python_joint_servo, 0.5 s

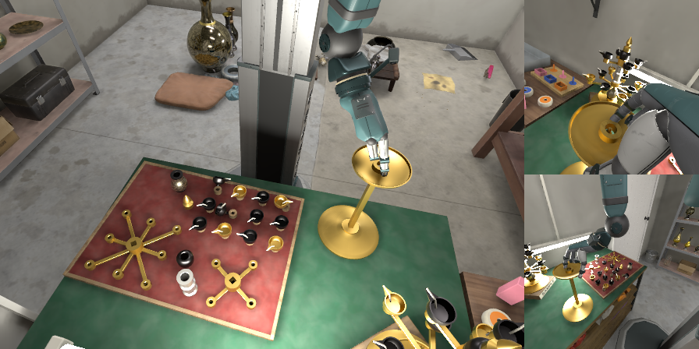R joints -44 65 123 -56 36, 374 352 272, -6 43 -90, 96 28 7, 45, tips 14 5 124, 15 86 125, 6 45 63. Torso joints 970. Base. Camera 844 251 700, -61 -19 -77, -33 94 3
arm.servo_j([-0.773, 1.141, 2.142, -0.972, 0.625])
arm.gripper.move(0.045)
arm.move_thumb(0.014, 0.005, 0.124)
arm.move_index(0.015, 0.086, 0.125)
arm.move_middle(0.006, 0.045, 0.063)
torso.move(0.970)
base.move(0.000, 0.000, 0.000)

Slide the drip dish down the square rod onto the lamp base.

arm.servo_j([-0.773, 1.179, 2.115, -0.984, 0.624])
arm.gripper.move(0.030)
arm.move_thumb(0.015, 0.028, 0.122)
arm.move_index(0.017, 0.064, 0.123)
arm.move_middle(0.006, 0.044, 0.063)
